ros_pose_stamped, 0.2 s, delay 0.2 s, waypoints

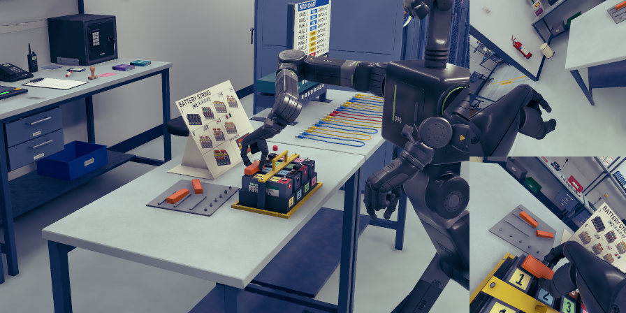R 437 -266 119, -3 -1 -100, 70 -71 -1, 21, tips 16 27 124, 24 63 125, 6 63 126, -10 43 56, -22 42 51. L 367 371 201, 0 0 -100, -99 17 0, 6, tips 16 -32 124, 16 -62 126, 6 -43 74, -10 -40 66, -22 -39 59. Base. Camera 1124 1567 792, -30 -90 -31, -95 32 0
right_pose: {position: {x: 0.4367, y: -0.2665, z: 0.1190}, orientation: {x: -0.926, y: -0.378, z: 0.017, w: 0.000}}
right_gripper: {position: 0.0209}
right_thumb: {thumb_x: 0.0157, thumb_y: 0.0273, thumb_z: 0.1244}
right_index: {index_x: 0.0240, index_y: 0.0633, index_z: 0.1253}
right_middle: {middle_x: 0.0065, middle_y: 0.0631, middle_z: 0.1258}
right_ring: {ring_x: -0.0100, ring_y: 0.0432, ring_z: 0.0557}
right_little: {little_x: -0.0221, little_y: 0.0421, little_z: 0.0510}
left_pose: {position: {x: 0.3670, y: 0.3711, z: 0.2009}, orientation: {x: 0.646, y: -0.763, z: 0.000, w: 0.002}}
left_gripper: {position: 0.0060}
left_thumb: {thumb_x: 0.0155, thumb_y: -0.0319, thumb_z: 0.1240}
left_index: {index_x: 0.0159, index_y: -0.0625, index_z: 0.1257}
left_middle: {middle_x: 0.0062, middle_y: -0.0433, middle_z: 0.0739}
left_ring: {ring_x: -0.0098, ring_y: -0.0404, ring_z: 0.0656}
left_little: {little_x: -0.0216, little_y: -0.0393, little_z: 0.0595}
base: {forward: 0.0000, left: 0.0000, turn_left: 0.000}

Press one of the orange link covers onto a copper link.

right_pose: {position: {x: 0.4367, y: -0.2664, z: 0.1219}, orientation: {x: -0.926, y: -0.378, z: 0.016, w: 0.001}}
right_gripper: {position: 0.0267}
right_thumb: {thumb_x: 0.0157, thumb_y: 0.0239, thumb_z: 0.1235}
right_index: {index_x: 0.0240, index_y: 0.0669, index_z: 0.1244}
right_middle: {middle_x: 0.0067, middle_y: 0.0668, middle_z: 0.1250}
right_ring: {ring_x: -0.0101, ring_y: 0.0433, ring_z: 0.0553}
right_little: {little_x: -0.0213, little_y: 0.0408, little_z: 0.0514}
left_pose: {position: {x: 0.3669, y: 0.3711, z: 0.2008}, orientation: {x: 0.646, y: -0.763, z: 0.000, w: 0.002}}
left_gripper: {position: 0.0055}
left_thumb: {thumb_x: 0.0154, thumb_y: -0.0317, thumb_z: 0.1240}
left_index: {index_x: 0.0158, index_y: -0.0624, index_z: 0.1257}
left_middle: {middle_x: 0.0061, middle_y: -0.0433, middle_z: 0.0740}
left_little: {little_x: -0.0211, little_y: -0.0394, little_z: 0.0588}
base: {forward: 0.0001, left: -0.0003, turn_left: 0.001}
